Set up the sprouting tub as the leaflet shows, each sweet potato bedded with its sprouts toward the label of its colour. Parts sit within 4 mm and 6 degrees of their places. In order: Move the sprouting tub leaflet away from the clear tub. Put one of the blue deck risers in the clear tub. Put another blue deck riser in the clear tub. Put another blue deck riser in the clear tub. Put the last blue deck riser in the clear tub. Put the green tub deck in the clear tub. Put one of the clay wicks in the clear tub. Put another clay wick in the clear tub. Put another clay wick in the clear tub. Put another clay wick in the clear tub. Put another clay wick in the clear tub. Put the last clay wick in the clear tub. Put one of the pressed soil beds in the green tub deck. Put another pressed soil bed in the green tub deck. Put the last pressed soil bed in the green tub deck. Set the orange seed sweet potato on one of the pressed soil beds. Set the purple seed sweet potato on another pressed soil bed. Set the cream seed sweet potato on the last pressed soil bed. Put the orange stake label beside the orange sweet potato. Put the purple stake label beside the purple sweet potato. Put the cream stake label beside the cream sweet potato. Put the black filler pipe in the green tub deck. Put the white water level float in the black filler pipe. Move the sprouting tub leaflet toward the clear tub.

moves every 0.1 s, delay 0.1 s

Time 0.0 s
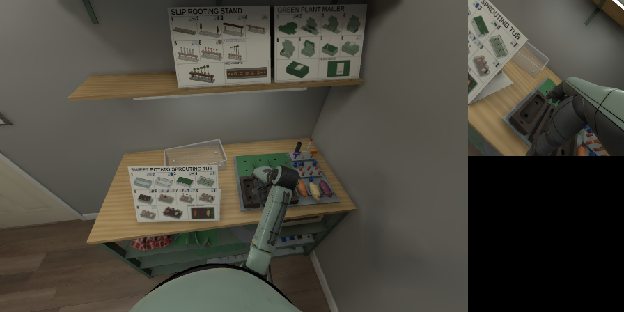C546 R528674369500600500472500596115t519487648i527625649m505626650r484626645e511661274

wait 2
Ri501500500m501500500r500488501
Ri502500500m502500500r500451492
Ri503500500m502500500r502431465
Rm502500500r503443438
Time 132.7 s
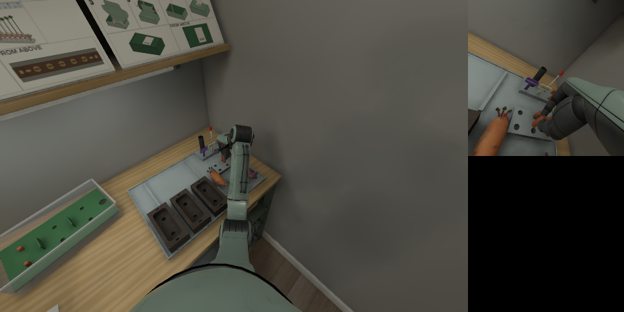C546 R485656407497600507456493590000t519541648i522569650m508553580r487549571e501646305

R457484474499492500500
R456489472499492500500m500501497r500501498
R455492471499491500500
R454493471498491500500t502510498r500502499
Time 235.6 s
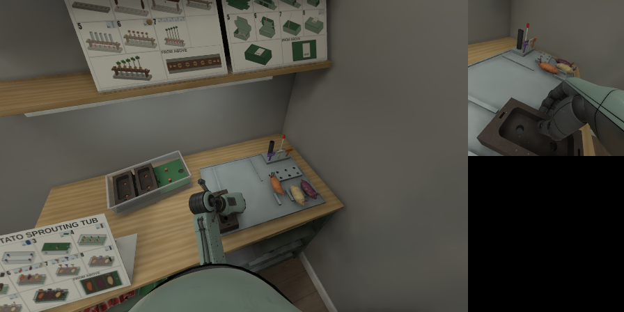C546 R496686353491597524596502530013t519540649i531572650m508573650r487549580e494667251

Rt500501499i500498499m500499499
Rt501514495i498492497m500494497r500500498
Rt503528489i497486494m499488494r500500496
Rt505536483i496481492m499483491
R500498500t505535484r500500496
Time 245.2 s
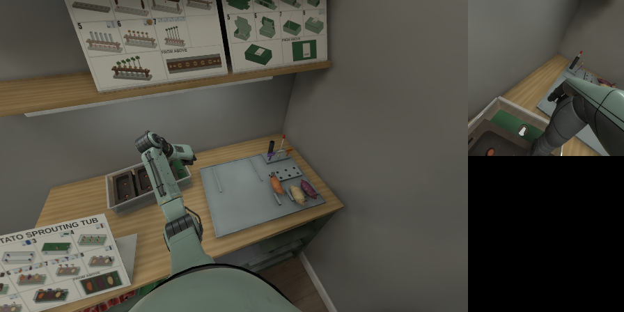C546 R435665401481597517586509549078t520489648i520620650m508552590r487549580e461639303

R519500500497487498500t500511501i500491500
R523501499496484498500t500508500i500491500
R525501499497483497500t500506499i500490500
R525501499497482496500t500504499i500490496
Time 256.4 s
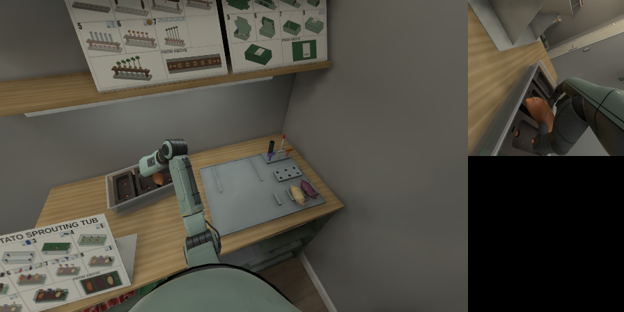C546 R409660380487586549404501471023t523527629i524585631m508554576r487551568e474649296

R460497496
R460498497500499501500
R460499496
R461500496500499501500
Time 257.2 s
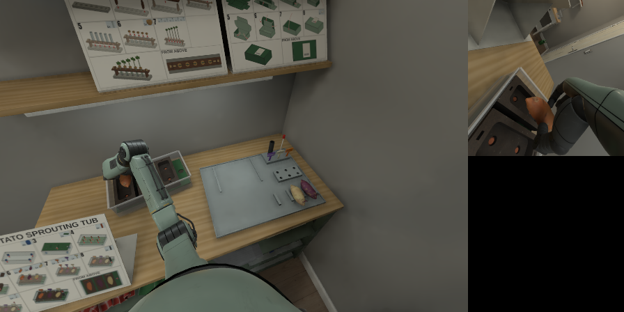C546 R374661377486587547405501469023t523527629i524585631m508554576r487551568e456640299

R483515498501499501500
R492513499
R499511500
R501507500
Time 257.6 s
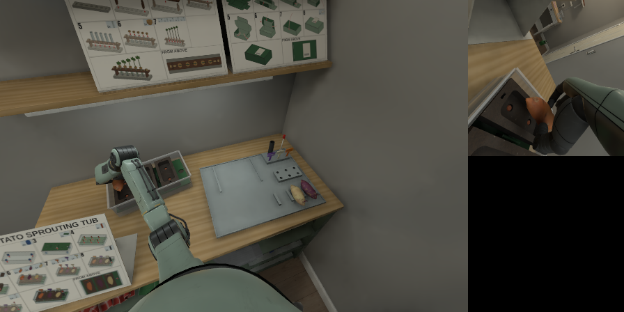C546 R365667376485587548405501468023t523527629i524585631m508554576r487551568e452638298

R501503500
R501501500
hold
hold
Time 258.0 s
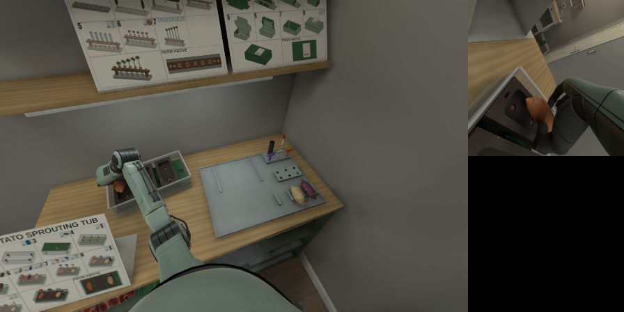C546 R365669376485587548405501468023t523527629i524585631m508554576r487551568e453639297

hold
hold
R500499500
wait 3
R499504500
R499509499500501499500
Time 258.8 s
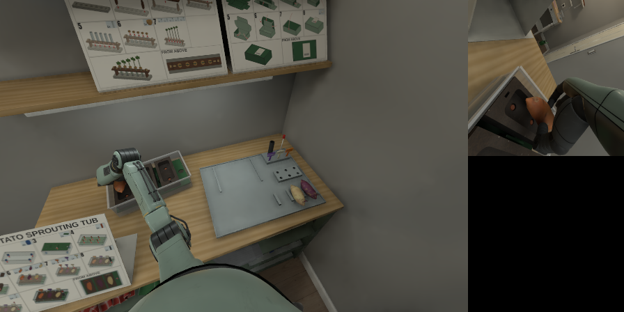C546 R365669376485586548405501468023t523527629i524585631m508554576r487551568e453639297

R499511499
R500510500
R501510500
R501509499
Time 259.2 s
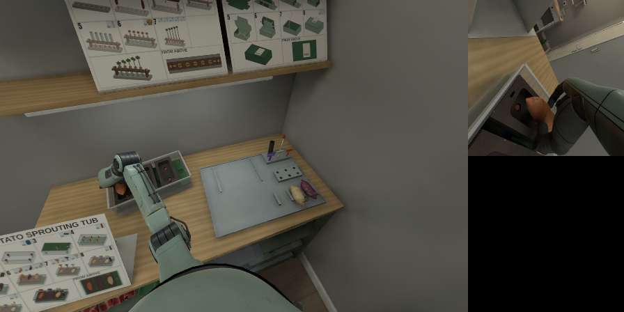C546 R365674376486587548405502469023t523527629i524585631m508554576r487551568e453640297

R500505499
hold
hold
Rt501511496i500489496
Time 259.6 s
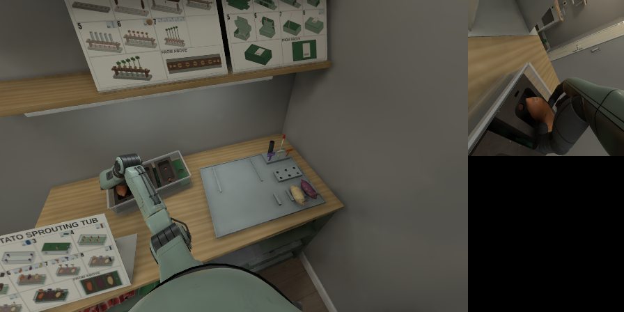C546 R365676376486587548405502469023t523527629i524585631m508554576r487551568e453640296

Rt500504499i500496499
Rt500499500i501500500
Ri501501500
Rt500499500i500502500
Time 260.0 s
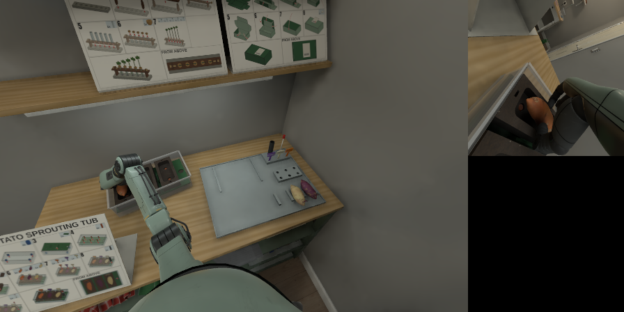C546 R365676376486587548405502469023t523527629i523584631m508554576r487551568e453640296

Rt499496500i499505500m500499506r500498505
Ri499505500m500499507r500497508
Rt499497500i499504500m500500507r500497508
Rt499499500m500500507r500499506
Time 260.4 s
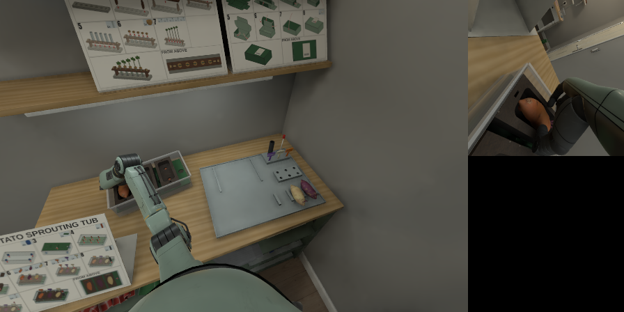C546 R365676376486587548405502469029t523523629i523589631m508553582r487548574e453640296

Rm500499506r500500504
R500499500m500499505
R500494500
R500488501r500500501
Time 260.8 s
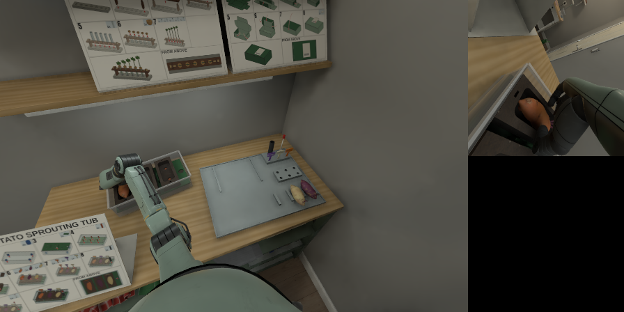C546 R365676376486587548405502469029t522522629i522590631m508552589r487548579e453640296

R500484500
R501484500
R500488500
R500492500
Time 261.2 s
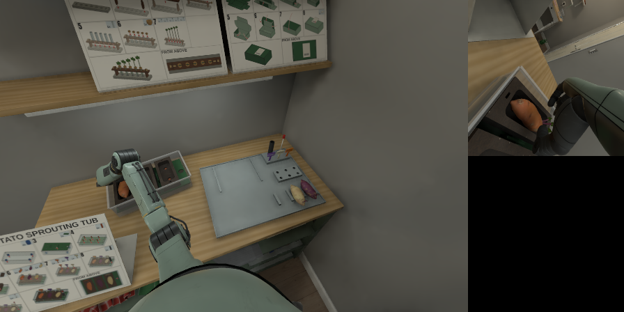C546 R365669376486587548405502469030t522522629i522591631m508552590r487548580e452639297

R500496500
R500497500
hold
hold
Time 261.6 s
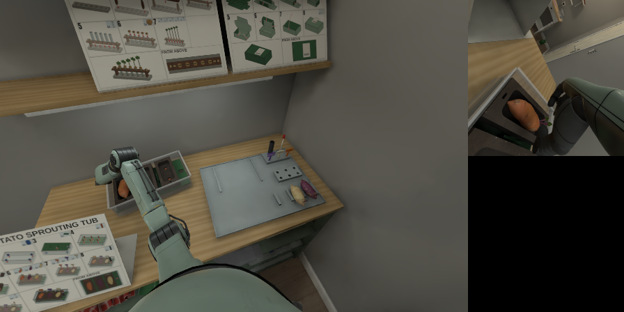C546 R365667376486587548405502469030t522522629i522591631m508552590r487548580e452639298

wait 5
Rt500499502i499501503
Rt501494509i498508511
Rt500482517i497521517
Rt499472516i498526514
Rt500473508i500520506
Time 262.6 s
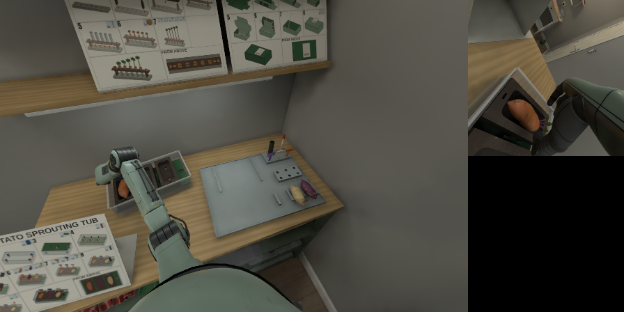C546 R365667376486587548405502469051t522509644i519608647m508552590r487548580e452639298

Rt498485501i501509500
Rt498493499i501504499
hold
hold
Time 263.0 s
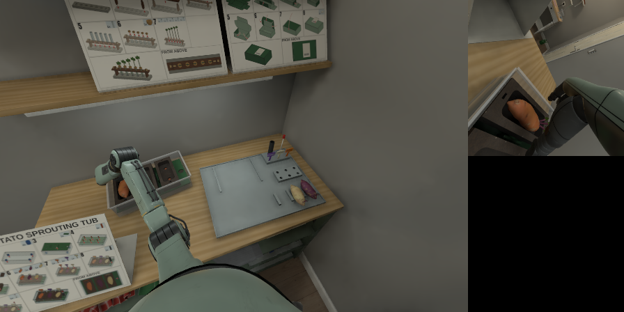C546 R365667376486587548405502469081t520487648i520623649m508552590r487548580e452639298

hold
Rt500505501i500496501
Rt500508501i500493501
Rt500511501i500491501
Rt500510500i500491500
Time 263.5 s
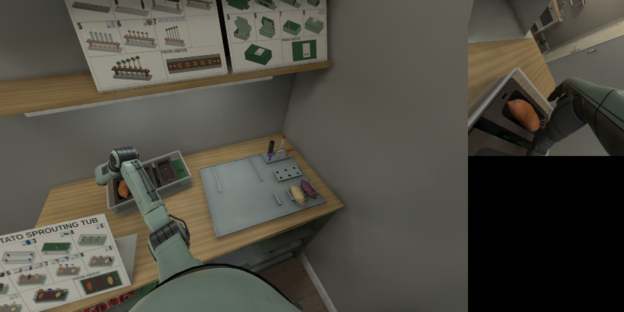C546 R365667376486587548405502469074t520492648i520618650m508552590r487548580e452639298

Rt500507500i500490500
Rt500504498i500490500
Rt499503499i499490500
Rt500507500i500490500
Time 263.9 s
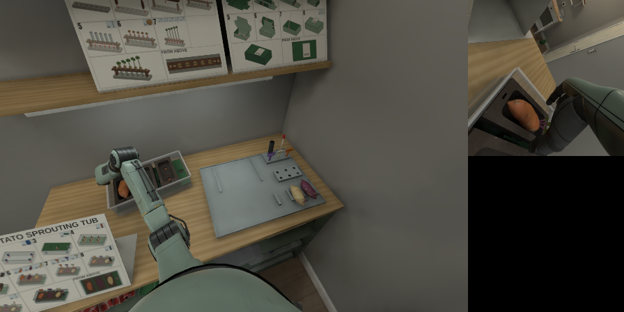C546 R365667376486587548405502469057t520502649i520605650m508552590r487548580e452639298

Rt500509500i500490500
Rt500511500i500489500
Rt500511500i500489500
Rt500511500i500495500
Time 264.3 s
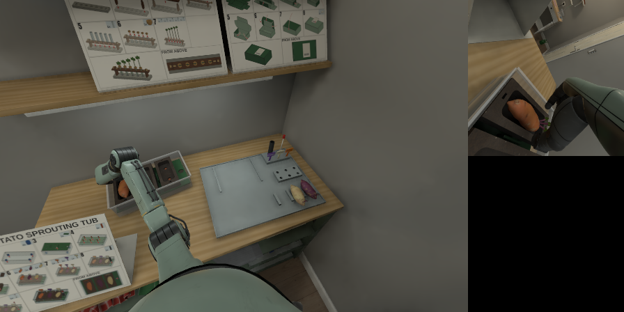C546 R365667376486587548405502469039t520513649i519591650m508552590r487548580e452639298

Rt500510500i500495500
Rt499500500i500499500
Rt500503499i501492499m500500499r500500499
Rt500501500i500498500m500501500r500501500
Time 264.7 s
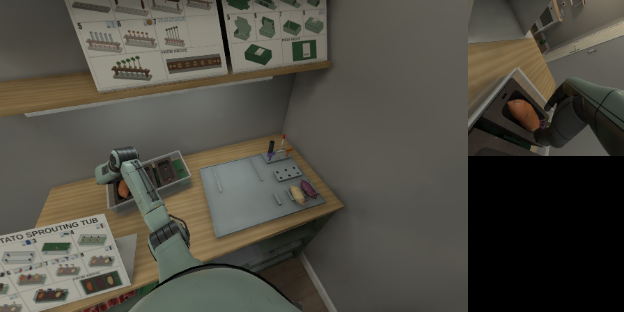C546 R365667376486587548405502469028t519521649i520586650m508552590r487548580e452639298

Rt501505500
Rt500504500m500500501r500500501
Rt500506499i500494499m500500499r500500499
Rt501513498i502486497m500500496r500500496
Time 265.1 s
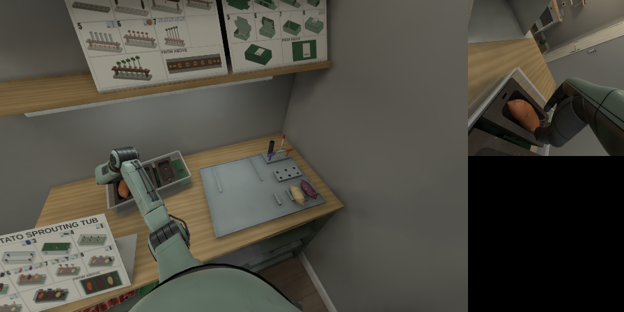C546 R365667376486587548405502469023t520526648i520584650m508552590r487549580e452639298

Rt500499500i500501500m499500500r500500501
Rt500497501i499507501r500500502
R498497500499500502500m500500502
R494491500498500504500m500500501
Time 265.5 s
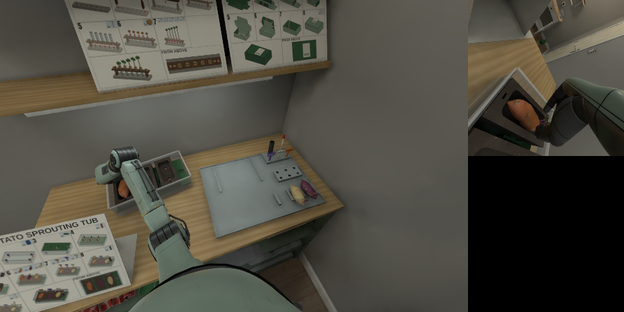C546 R365667376485587548405501469020t520529648i520583650m508552589r487549580e452639298

R492490500498501505500
R493494499498501504500
R495498499499500503500
hold
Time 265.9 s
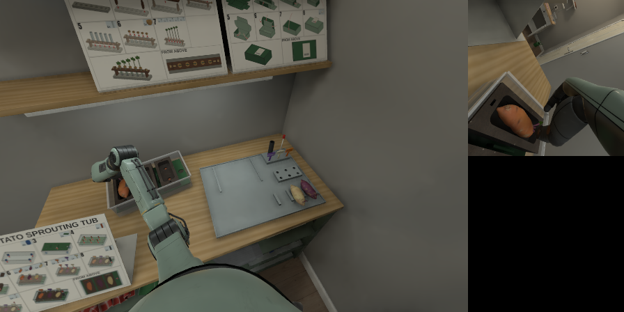C546 R361664375481587545405494470021t520528649i520584650m508552590r487549580e452638298

R499500500500500501500
hold
hold
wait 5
R505504497
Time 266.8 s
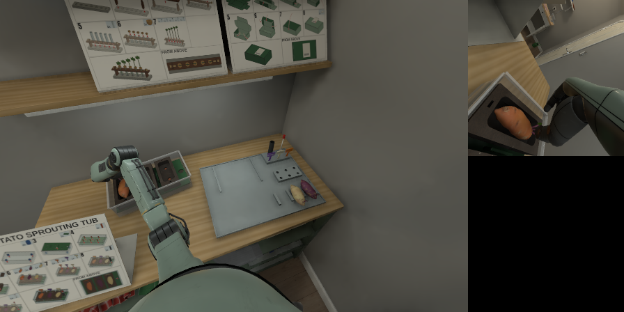C546 R361664375479587545405493470021t520528649i520584650m508552590r487549580e452638298

R510507495500499500500
R512508495
R512507495
R509511495499499500500
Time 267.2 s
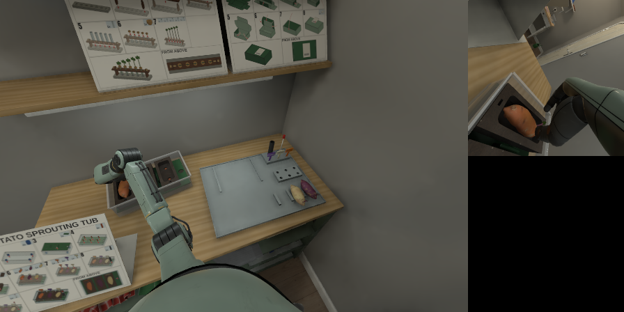C546 R364666374479587545405493469021t520528649i520584650m508552590r487549580e454641297

R504512497
R502512499500500500500
R501510500
hold
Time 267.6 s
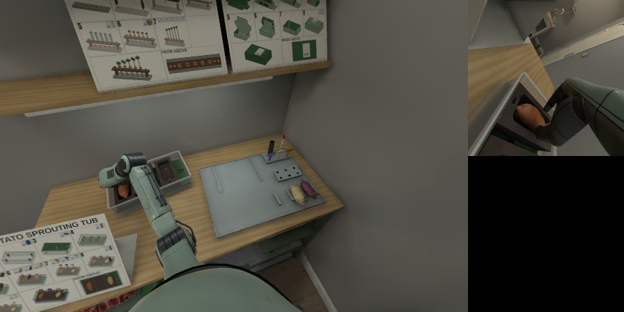C546 R367671372478587545405493468021t520528649i520584650m508552590r487549580e457643294

R500502500
hold
Rt501502500i500499500
Rt500505500i500496500
hold
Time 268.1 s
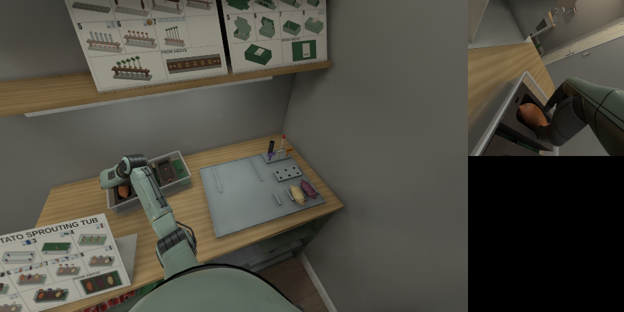C546 R367672372479587545405493468020t519528649i520584650m508552590r487549580e457644294

Rt501505500i500496500
Rt501504500i501495500
Rt501499500
R500499500i500495500
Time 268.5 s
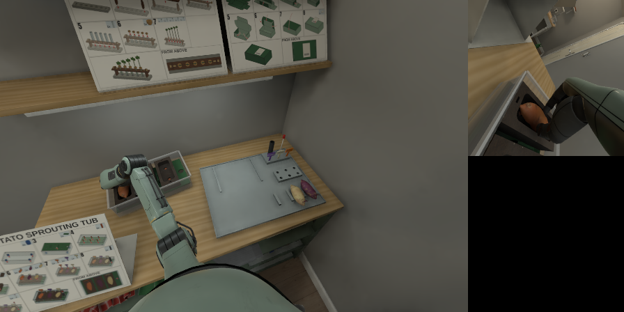C546 R367673372478587545405493468012t519534649i521578650m508552590r487549580e457644294

Rt501502500i500499500
Rt500505499i500497499m500500497r500500497
Rm500500496r500500496
R500500501500501500500t500505499i500497499
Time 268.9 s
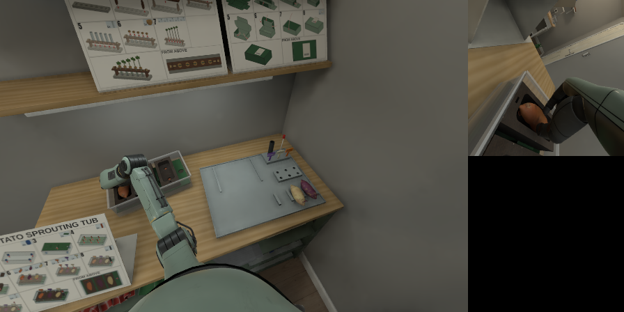C546 R367673372478587545405493468011t519534648i521576650m508553588r487549578e457644294

R499500501m500500496r500500497
R498500501500502500500r500501497
R498501502500502500500
R498501502500502500500m500500499
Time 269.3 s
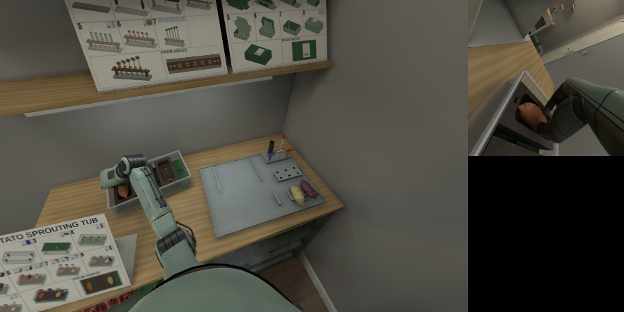C546 R366672373479587545405493471007t519537648i521574649m508553583r487549574e457644294

hold
R499501501500501500500m500500499
R499501501
R499500501
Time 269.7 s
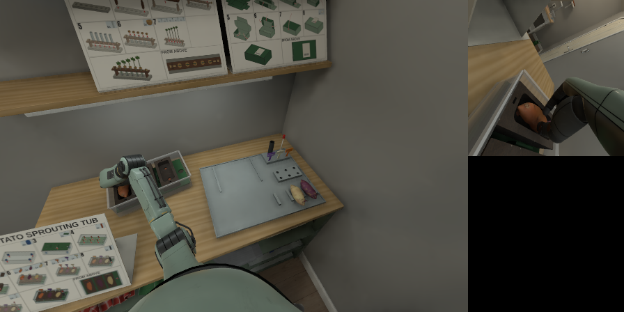C546 R366672373480587545404493473007t519537648i521574649m508553583r487550573e456644294

R499494501t501499500i500502500m500500501r500499501
R499487502t500494501i499507501m500500503r500499504
R498483506t500491501i499510501r500499506
R498485509m500500503
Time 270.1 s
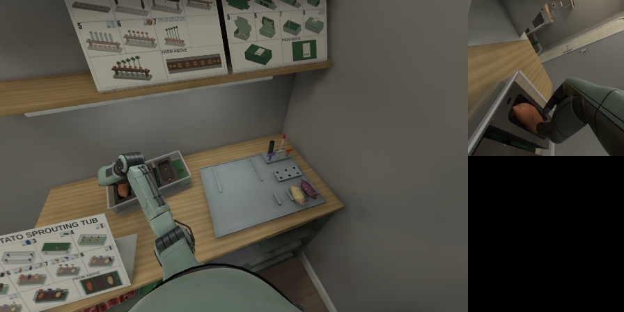C546 R366669374480587546404493473013t520534648i521578650m508553585r487549576e456643295

R499489509t500496500i499504500m500500503
R499492506t500498500
R499496503m500500502
Rm500500502
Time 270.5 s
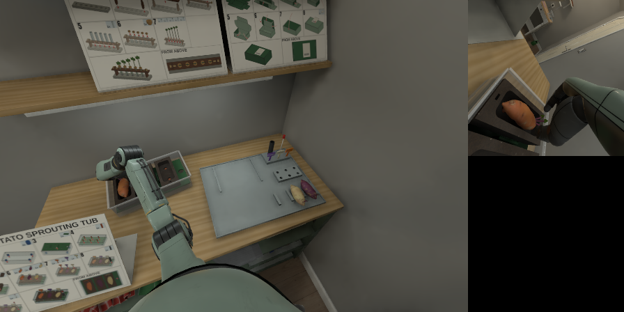C546 R365664377480587545404493473021t519528649i520584650m508553588r487548580e454639298

R500499501
hold
hold
hold
hold
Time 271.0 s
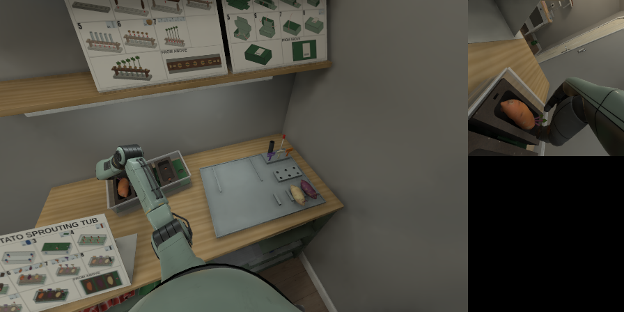C546 R365664378480587545404493473021t519528649i520585650m508552589r487548580e454639299

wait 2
R510499500500504500500t500497500i500503500
R521499500499508500500t500495500i500505500
R532499499499512500500t500495500
R541499500499516499500
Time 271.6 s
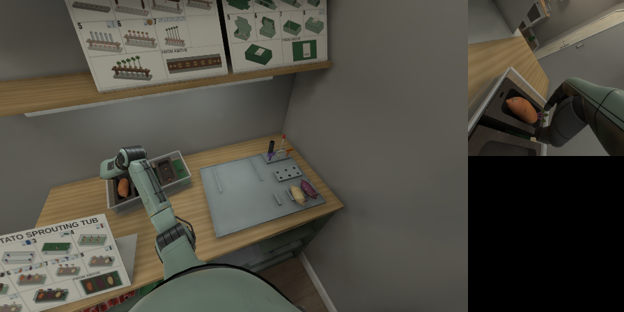C546 R371664378484587546402492481027t519524649i520588650m508553589r487548580e456641297

R545500500498518499500
R547500501498518499500
R548499501498519499500
R548499501497519499500
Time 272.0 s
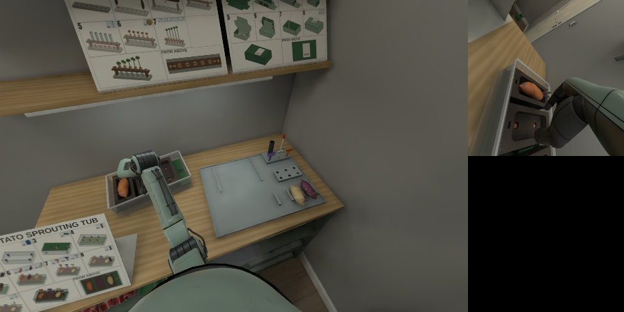C546 R392663378497588547401493508029t519522649i520590650m508553589r487548580e465650290

R549499501498519499500
R549499501498519499500
R548500501498519500500
R548500501498520500500
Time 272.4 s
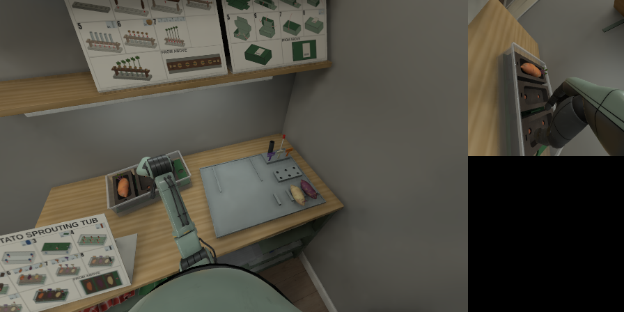C546 R414663378510590542407493536029t519522649i520590650m508553589r487548580e473656284

R549499501498520499500
R549499502498519499500
R549499502498519500500
R549499502498519500500
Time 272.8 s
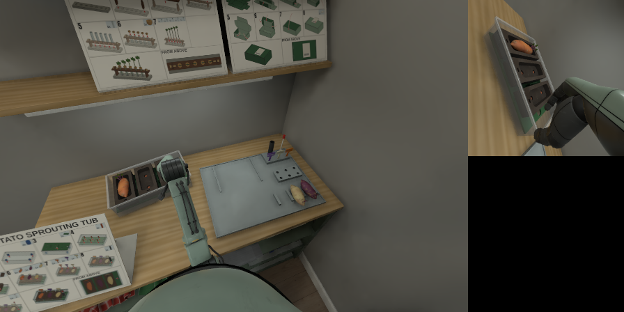C546 R436663379520591535422494562029t519522649i520590650m508553589r487548580e479659279

R549499501498519500500
R549499502498519500500
R549499502498520500500
R549499502498520500500
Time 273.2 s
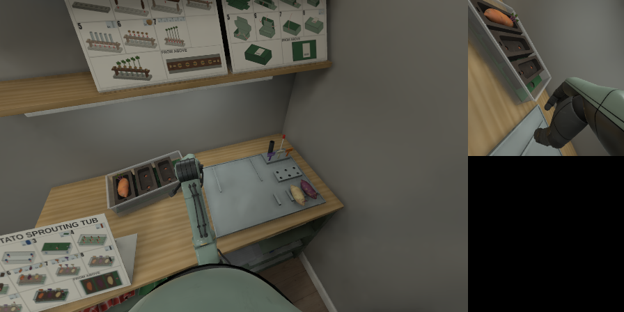C546 R458662379528593525443495582029t519522649i520590650m508553589r487548580e484661277

R550500502498519500500
R550499502499519501500
R550499502499519501500
R550499502499519501500
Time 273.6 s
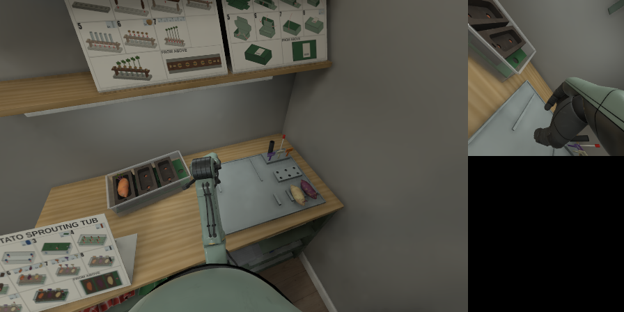C546 R481662379531594515469495595029t519522649i520590650m508553589r487548580e489661277

R550499502499519501500
R550499502499519501500
R550499502499519501500
R550499502499519501500
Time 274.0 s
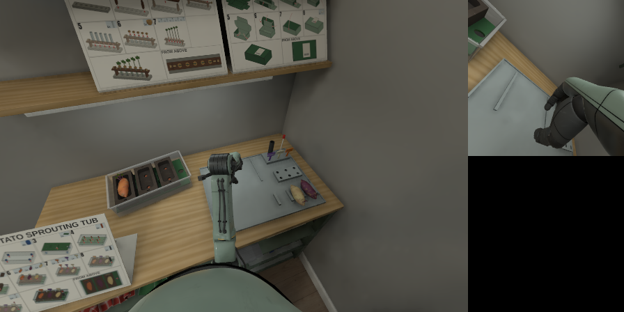C546 R503662380531595504498497600029t519522649i520590650m508553589r487548580e494660280

R550499502500519501500
R550500502500519500500
R550500501500519500500
R550499501500519501500
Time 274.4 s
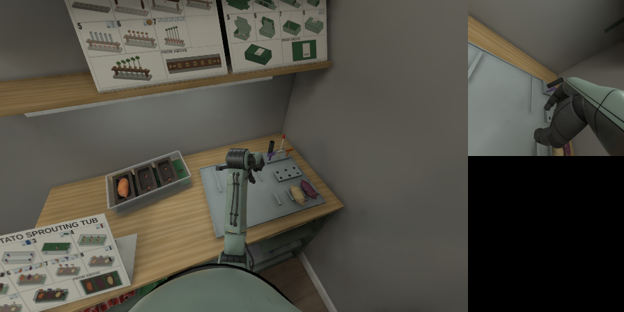C546 R525661380528596495527497596029t519522649i520590650m508553589r487548580e499659284

R550500501500519501500
R551500502501519501500
R551501502501518501500
R550502501501518501500
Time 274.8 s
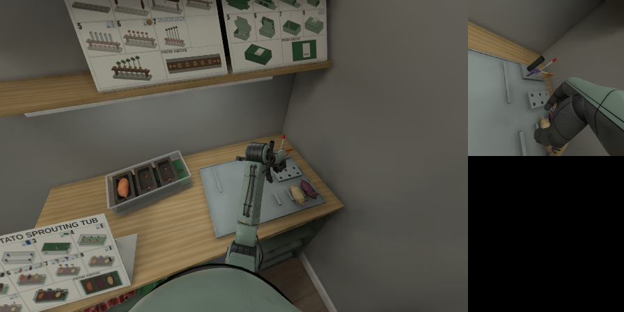C546 R548662380523597487554498584029t519522649i520590650m508553589r487548580e506655290

R550503501501519501500
R550505501501519501500
R551507501501519500500
R551511501502518500500
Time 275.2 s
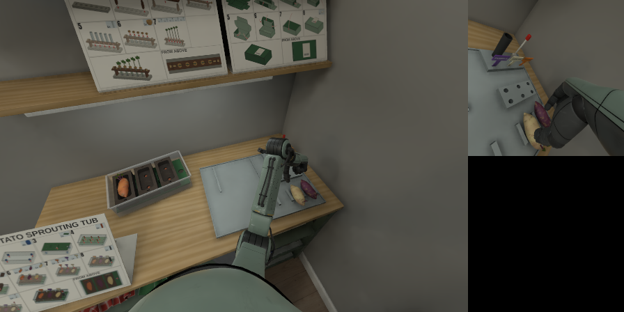C546 R570664381516597483576499565029t519522649i520590650m508553589r487548580e515650296

R549517501502517500500
R544523501502516500500
R533527501501513500500
R521527501501508500500
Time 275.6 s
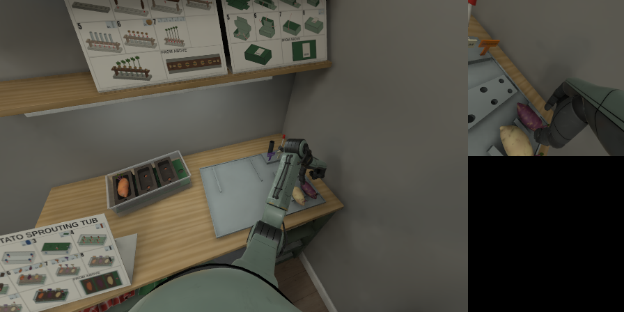C546 R590672381509598481590500543029t519522649i520590650m508553589r487548580e524644301

R510521501501504499500
R503514500
R500508500
R499505500
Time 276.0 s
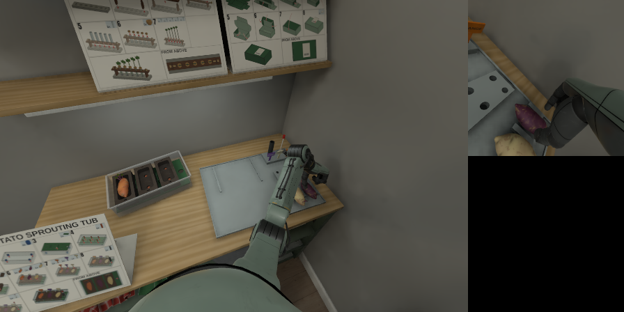C546 R594680381508598481593499538029t519522649i520590650m508553589r487548580e526643301

hold
hold
hold
R500500500
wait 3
